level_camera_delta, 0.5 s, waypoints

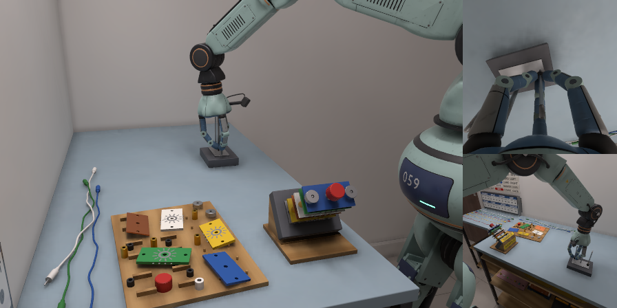R -34 344 1122, 12 99 -1, -48 5 -87, 6, tips 0 -13 147, 11 7 147, -6 3 146. Base. Camera 405, 0 32 95, 100 0 0

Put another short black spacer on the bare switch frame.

R500505500500500500497t500500499i499497499m498502502 B500500500
